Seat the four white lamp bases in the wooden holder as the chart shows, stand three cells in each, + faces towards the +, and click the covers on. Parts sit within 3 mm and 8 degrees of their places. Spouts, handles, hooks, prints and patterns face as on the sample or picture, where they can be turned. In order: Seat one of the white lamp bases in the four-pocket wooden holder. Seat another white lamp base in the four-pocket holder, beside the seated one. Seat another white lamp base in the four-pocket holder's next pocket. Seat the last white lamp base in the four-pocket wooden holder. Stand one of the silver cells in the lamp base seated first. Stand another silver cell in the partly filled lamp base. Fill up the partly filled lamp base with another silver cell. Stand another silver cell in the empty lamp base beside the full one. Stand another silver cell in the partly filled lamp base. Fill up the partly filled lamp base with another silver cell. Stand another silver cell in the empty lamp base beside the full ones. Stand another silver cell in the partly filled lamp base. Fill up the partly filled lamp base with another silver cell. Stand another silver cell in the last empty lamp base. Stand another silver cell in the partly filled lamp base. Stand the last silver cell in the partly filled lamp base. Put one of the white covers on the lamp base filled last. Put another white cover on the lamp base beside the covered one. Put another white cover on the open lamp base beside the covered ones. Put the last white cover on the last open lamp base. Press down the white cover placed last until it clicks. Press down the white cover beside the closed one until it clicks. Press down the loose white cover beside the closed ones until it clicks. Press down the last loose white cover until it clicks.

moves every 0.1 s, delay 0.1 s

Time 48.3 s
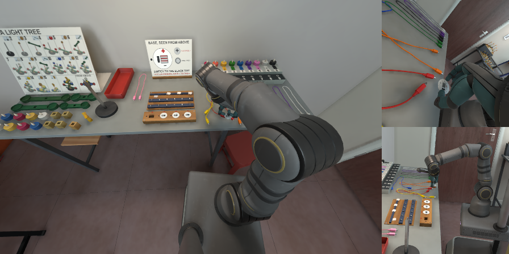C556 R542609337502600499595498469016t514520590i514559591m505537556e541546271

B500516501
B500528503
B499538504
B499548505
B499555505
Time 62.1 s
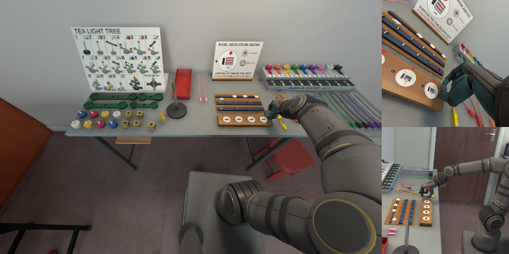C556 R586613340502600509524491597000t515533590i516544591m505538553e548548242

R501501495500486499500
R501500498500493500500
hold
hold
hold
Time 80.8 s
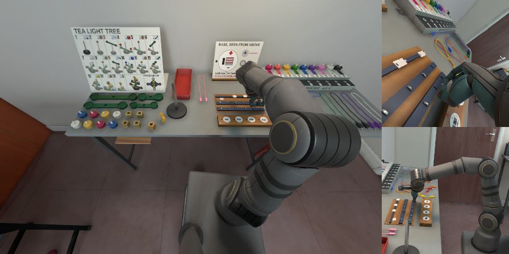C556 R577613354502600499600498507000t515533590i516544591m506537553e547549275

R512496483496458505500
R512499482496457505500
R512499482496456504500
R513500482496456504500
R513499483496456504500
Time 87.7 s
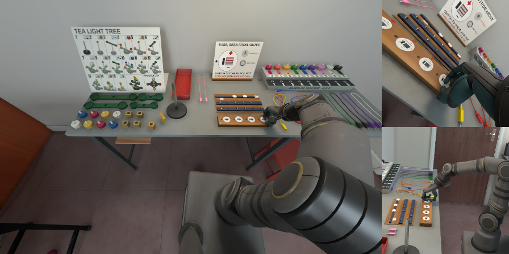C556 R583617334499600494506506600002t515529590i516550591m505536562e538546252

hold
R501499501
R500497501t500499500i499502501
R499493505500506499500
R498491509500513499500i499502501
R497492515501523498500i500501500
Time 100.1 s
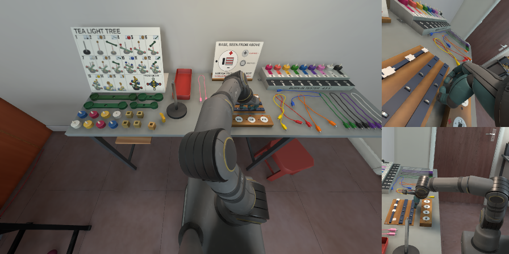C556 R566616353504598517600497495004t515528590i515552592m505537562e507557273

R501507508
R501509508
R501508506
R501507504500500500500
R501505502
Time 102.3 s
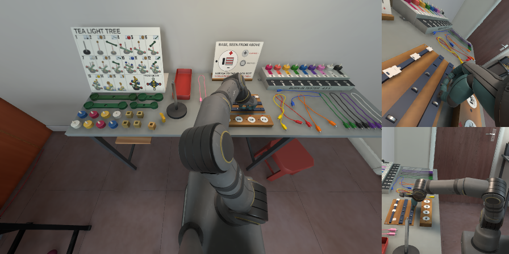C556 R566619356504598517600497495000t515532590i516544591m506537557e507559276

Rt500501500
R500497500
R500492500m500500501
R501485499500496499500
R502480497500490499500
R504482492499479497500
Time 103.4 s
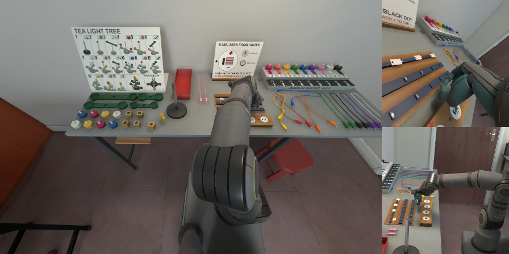C556 R568612351503599516594492534000t515532590i516544591m506537556e513552261

R507502483498457495500t500504498m500500499
R507501483498457495500i501496498m500500498
R508501483498457495500
R508501484497458494500t501504498m500500498
R508502484497458494500m500501498
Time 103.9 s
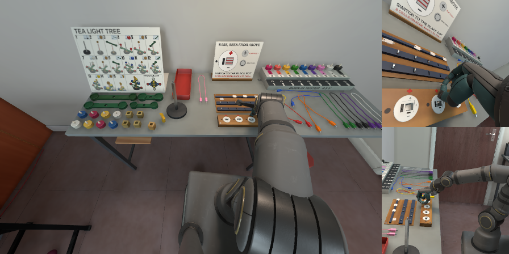C556 R570613344500599514558488581000t515532590i516544592m506537555e526549246

R507502485498460495500
R506501487498467496500
R505500491499476497500
R504500495499485498500
Rt500503499i500497498
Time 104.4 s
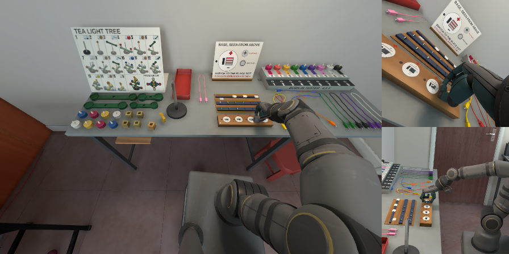C556 R573613338501599511512489599000t515532590i516544592m506538553e540549239

Rt500502499i500498499m500499502
Rm500499503
hold
Rm500500502
hold
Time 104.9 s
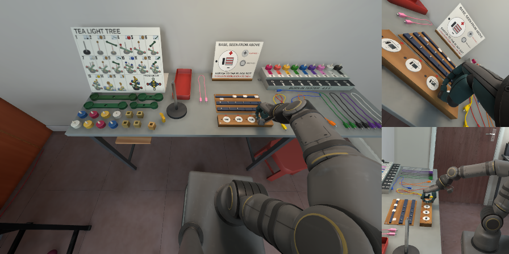C556 R573613338501599511505489599000t514532590i516544592m506537556e541549239

R498501500
R496503500
R494504500
R494504501501501500500
R494504501
R494504501
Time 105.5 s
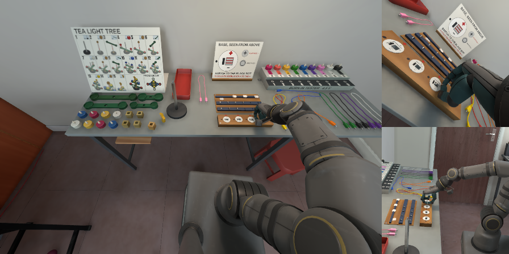C556 R572614338501599511506489599000t514532590i516544592m506537556e541549238

R494505500
R495505500
R497505501
R499504502
R500503503
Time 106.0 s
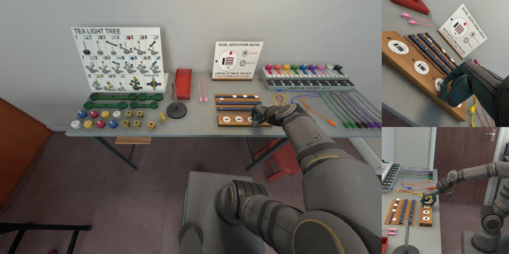C556 R569616338501599512506488599000t514532590i516544592m506537556e541549238

hold
R500501502
hold
hold
hold
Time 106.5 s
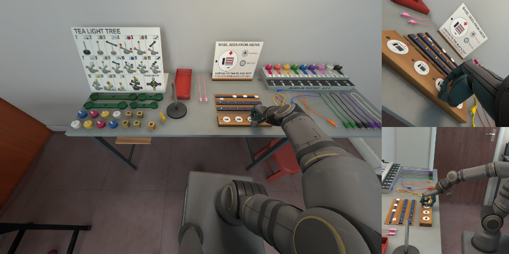C556 R569617338501599512506488599000t514532590i516544592m506537556e541549238

hold
Rt501501500
Ri500499500
Rt500499500i500501500
Rt500498500i500502500
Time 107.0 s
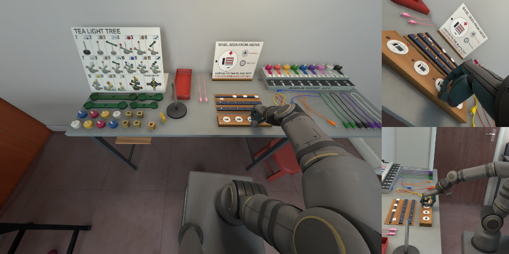C556 R569617338501599512506488599000t515532590i516544592m506537556e541549238

Rt500497500i500502500
Rt500497500i500503500
Rt500496500
Ri499503500
Rt500497501
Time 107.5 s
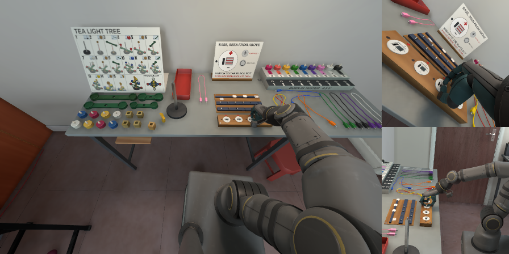C556 R569617338501599512506488599000t515529589i516547591m506537557e541549238

R501498500i499502500
R501495501500501500500t500496502i500503501
R500492504500506501500i500501500
R499490508500513502500t500499500i500502500m500500501
R498493514501524503500t500502500m500500503
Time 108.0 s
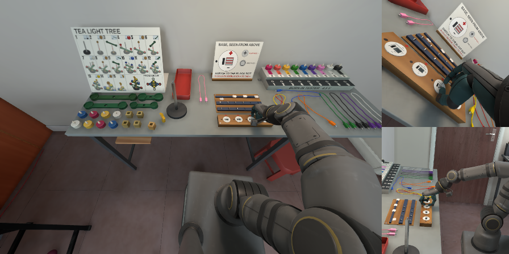C556 R569615339501599512509488599006t514525590i515550592m506537557e540549238

R498497518502532504500m500500504
R497500522502538504500m500500504
R497501524503541505500
R497502525503542505500
R496503525503542506500e465504539
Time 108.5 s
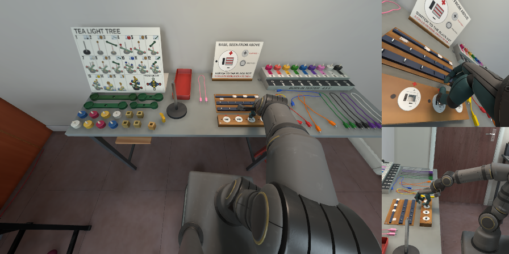C556 R569614346501599513552488585005t515527590i515552592m506537561e529548246

R496503524503542506500m500500501
R496504524503542506500
R497503524503543505500
R497503524503543505500e481512548
R497502524503542505500e479517550
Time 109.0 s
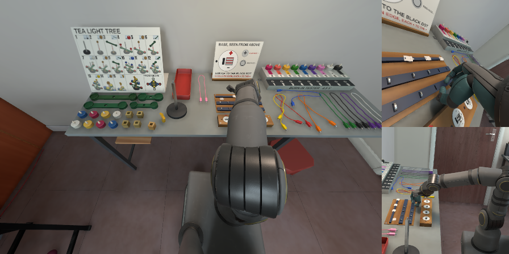C556 R567614355502599515590491542004t515527590i515552592m506537562e519550261

R497504522503539505500
R497505518502531504500
R498505513501523503500
R499503508
R500501504500507502500
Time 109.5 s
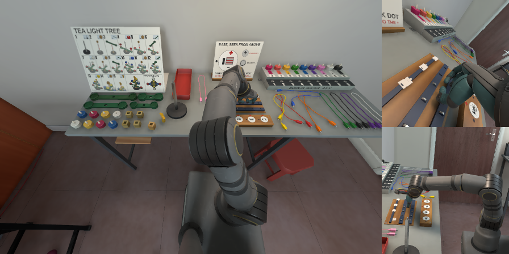C556 R566615363505598517600495498004t515527590i515552592m506537562e511557279

hold
R501500501
R501500501500500500500
hold
hold
R501502503
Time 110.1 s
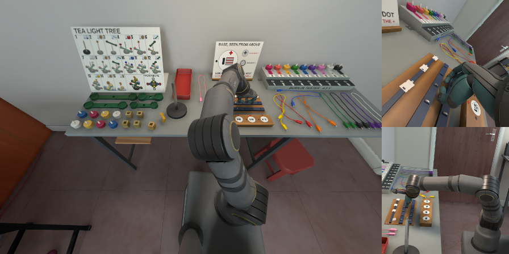C556 R566615363504598517600496494004t515527590i515552592m506537562e511558282

R502505506
R502507508
R501509508
R501508506
R500507503
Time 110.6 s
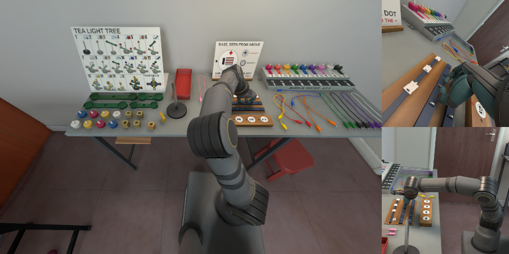C556 R567618366505598517600496494004t515527590i515552592m506537562e510560284

R501505501
hold
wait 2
Rt500504500i500495500
hold
Ri501495500
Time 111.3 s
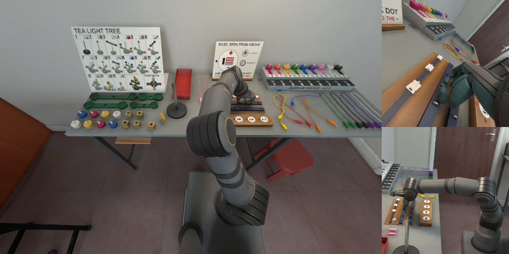C556 R567619366505598517600496494003t515528590i515551592m506537562e510560285

Rt500503501i501495500
Ri501495500
Rt500503500
Rt500500499i500499499
Rt500502498i500497497m500500498
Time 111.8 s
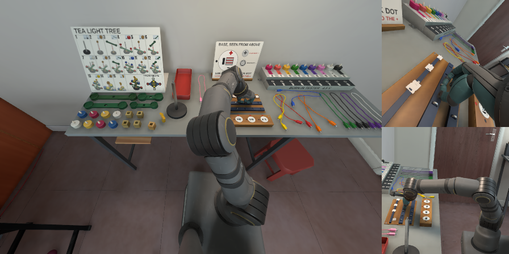C556 R567619366505598517600496494000t515532591i516544592m506537562e510560285

Rt500503498i500496497m500500497
Rt501504498
Ri501496498m500500497
hold
Rm500500497
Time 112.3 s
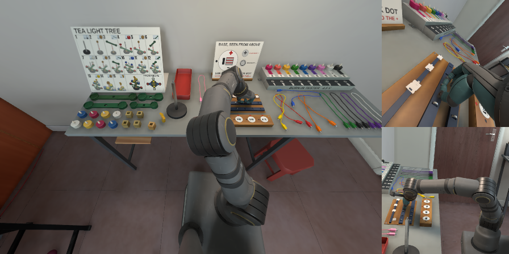C556 R567619366505598517600496494000t515532590i516544591m506537559e510560285

hold
hold
R500497501m500500498
R501492500500499500500
R501483499500497500500
R502477495499492500500m500500498
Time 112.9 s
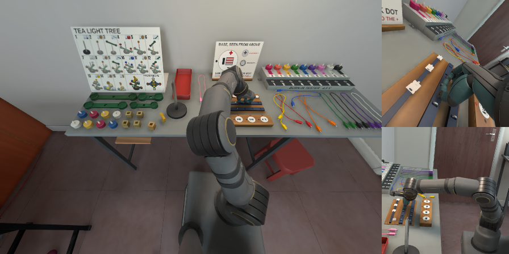C556 R567619366505598517600496495000t515532590i516544591m506537555e510560285

R504478488496481500500t500502499i500497499
R506485481494470501500i500498499m499500500e533470459
R508492476492462501500m500500502
R509499473491458502500m500500503
R509504472490457502500m500500502
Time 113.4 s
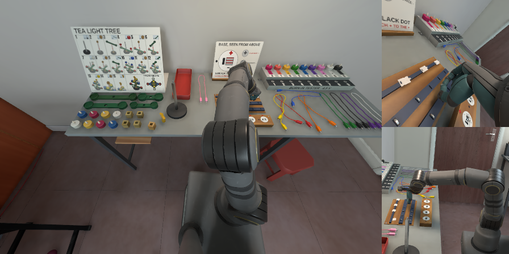C556 R568611361500599513598497522000t515532590i516544592m505537554e518552273

R508506473490456502500t500503499i500497499
R508504473491456502500i501497498m500500499
R508502473491456501500t501504499i501496498
R508500472492457501500t501504498m500500498
R508500473492456501500
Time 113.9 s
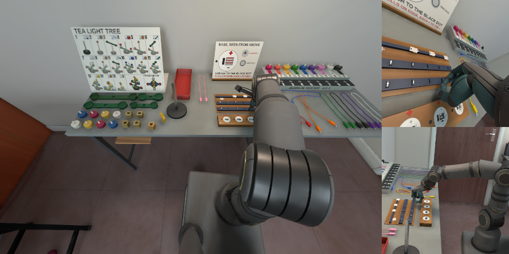C556 R570612350494600498569506572000t515532590i516544592m506537555e528547259

R508500473492457501500m500501498
R508500475492458501500
R507500479493466501500
R505500485495474501500t500503499i500497498m500500501
R503499491497484501500t500502499i500498499m500499502
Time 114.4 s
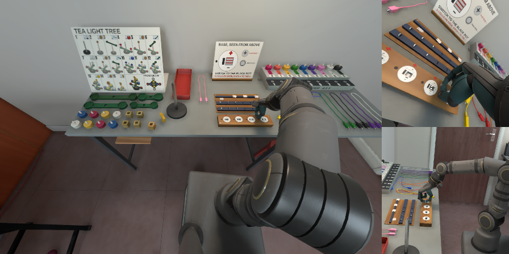C556 R573612339497599485520516597000t515532590i516544592m506538553e533547254

Rm500499503
hold
Rm500500502
hold
hold
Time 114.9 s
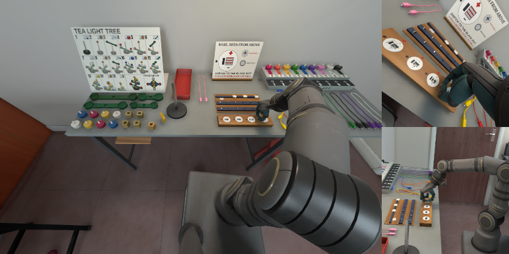C556 R574612336499598482506518598000t514532590i516544592m506537557e534546255

R499501500
R498503501500501500500
R496504501500502500500
R495504501
R494504500500502500500
R494504500
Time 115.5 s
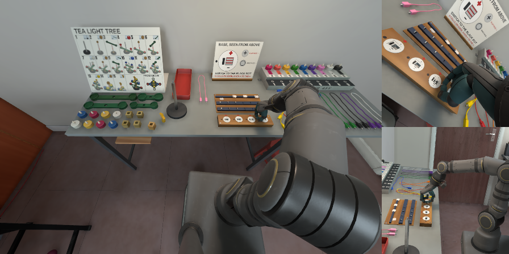C556 R572613336499598482507518598000t514532590i516544592m506537557e533546254

R494505501500502500500
R494505501
R495505501500502500500
R496505501
R497504501
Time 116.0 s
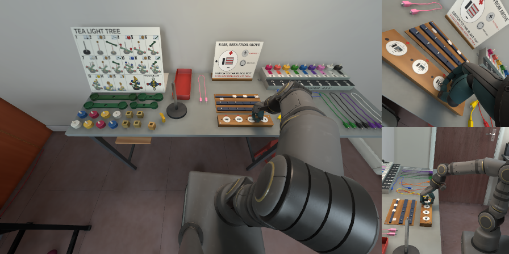C556 R570615337498598482510518598000t514532590i516544592m506537557e533547254

R499504501
R499503501
R500502502
R500502503
R501501502502500500500
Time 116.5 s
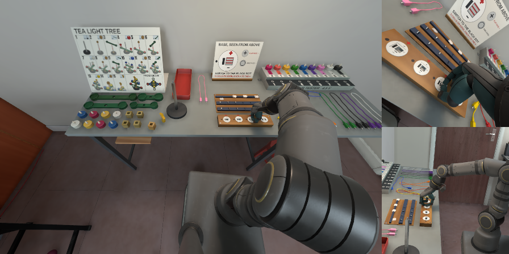C556 R569616337498598482510518598000t514532590i516544592m506537557e532547254

R501502501507500499500
R501502500511500499500t501503499i500497498
R500503499514500498500t501504499m500500499
R500502499513500498500i501496498m500500498e489503487
Rt501505498
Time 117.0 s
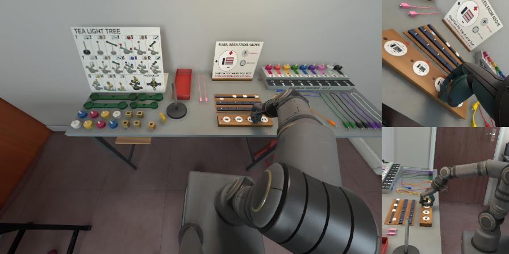C556 R569617338500600493511507599000t515532590i516544591m506537556e531547251

Rm500500498
Rm500501498
hold
hold
hold
Rt501503499i500497499
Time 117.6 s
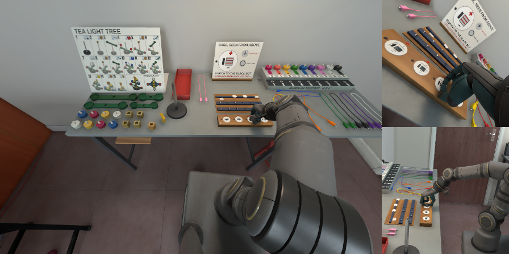C556 R569617338501600499511501599000t515532590i516544591m506538553e529548249

Rt500501500i500499500
Rt500499500i500501500
Rt500498500i500502500
Rt500498500i500502500
Rt500497500i500503500
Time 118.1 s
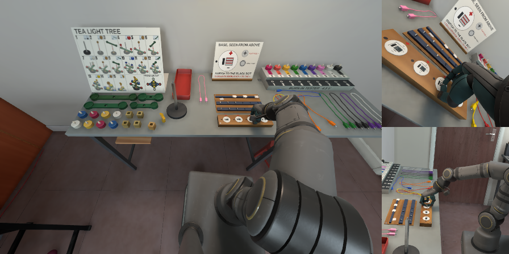C556 R569617338501600499511501599000t515531590i516545591m506538553e529548249

Rt500496500i500504500
hold
R501500501t500497501i499504501
R501497501
R501495501t500498501i499504502
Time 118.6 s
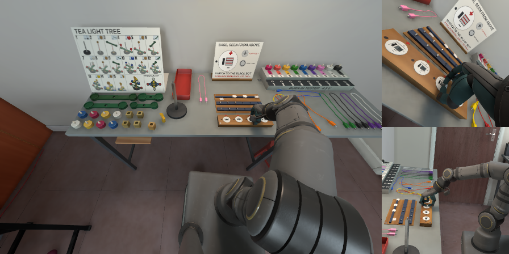C556 R569617338501600499511501599002t515528589i516547590m506538553e529548249

R500492502497500501500
R500491501494500501500t500501501m500499504
R500494495t500502500m500499506
R499497490t500502500m500499506
R499501490m500500505
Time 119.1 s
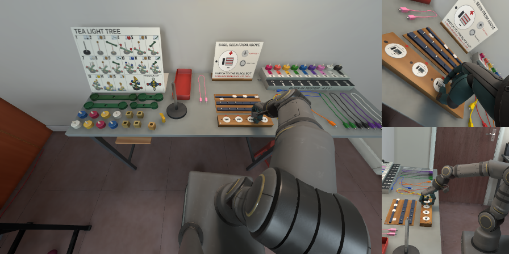C556 R569615337500600494511506599003t515528590i515550592m506537558e529548250

R500504494
R501506498m500500502
R501507499
R500507500
R500506500
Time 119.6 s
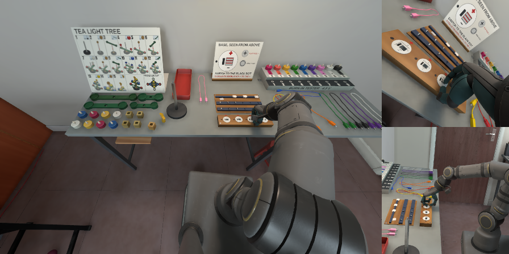C556 R569616335500600494511506599003t515528590i515551592m506537562e528548248

hold
hold
hold
Ri499501501
hold
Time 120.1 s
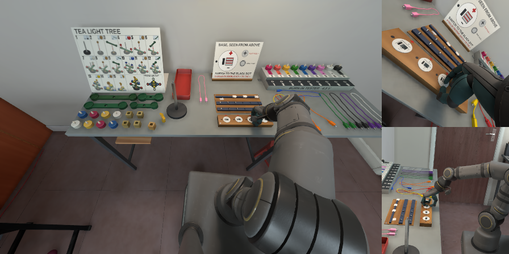C556 R569617335500600494511506599002t515528590i516550591m506537562e528548248

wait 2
R501500501i499502501
R500497501499501500500t500499500i499503501
R498494504500507500500
R496491507501516499500i499503501
R493493512501527498500i500501500
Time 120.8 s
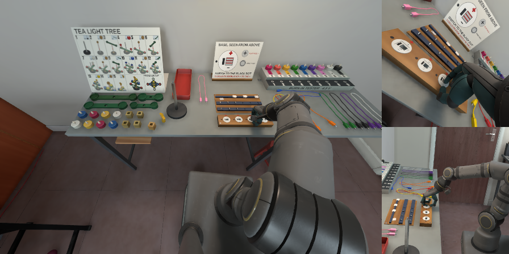C556 R569616335500600494512506599004t515528590i515552592m506537562e527548248

R490496516502537498500i500499500e468509509
R488499519502543498500
R487500520503546497500
R486501521503547497500
R486502521503548497500e452525538
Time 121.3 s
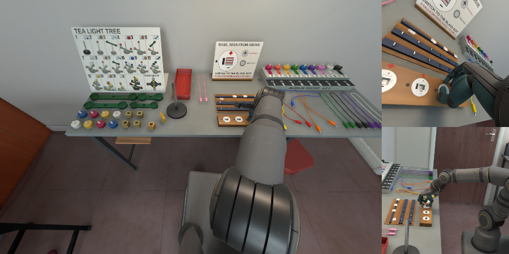C556 R565614341500600496556504583004t514528590i515552592m506537562e516551252

R486503521503548498500e454530545
R487504521502548498500
R487504521502547498500
R488504520502545498500
R489504516502537498500
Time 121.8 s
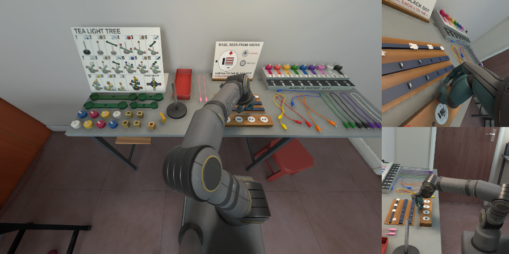C556 R560614349502600499595499532004t514528590i515552592m506537562e499562269

R492504512502528498500
R496502507501517499500
R499501504
hold
hold
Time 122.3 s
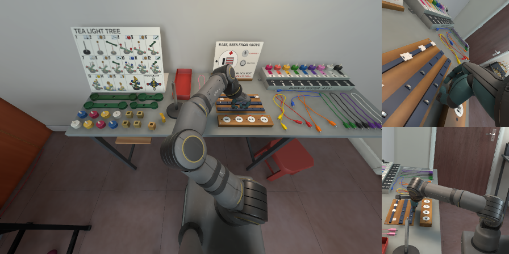C556 R557616353504600500600496496004t514528590i515552592m506537562e495571281

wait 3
R501499500
hold
hold
R500502503
R500504505
R500507506
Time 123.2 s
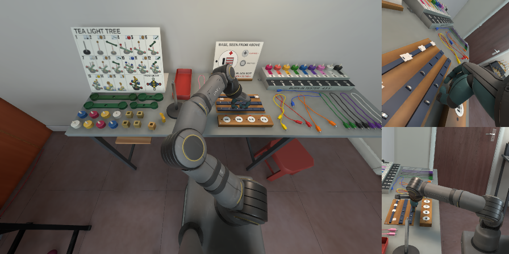C556 R557616354504600500600496495004t514528590i515552592m506537562e495571281

R501508506
R501508504
R500507503
R501505501
hold
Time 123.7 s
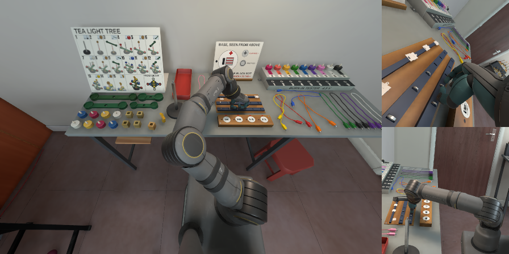C556 R557619356504600500600496495004t514528590i515552592m506537562e495572283

hold
hold
R500500500t500502500i500497500
Rt500504500i501495500
Ri501495500
Rt500503500i501495499
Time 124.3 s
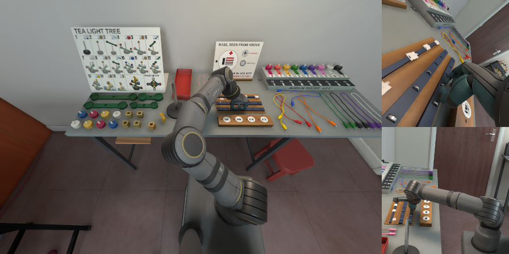C556 R557619356504600500600496495001t515529590i515549592m506537562e495573283

Rt500503500i500495499
Rt500503500
Rt500499500i500499500
Rt501502498i501498498m500500499
Rt501503497i501496497m500500497
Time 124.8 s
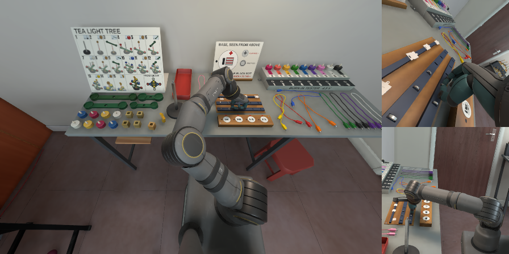C556 R557619356504600500600496495000t514532591i516545592m506537562e495573283

hold
Rt500504498m500500497
Rt500504499m500500497
hold
Rm500500497
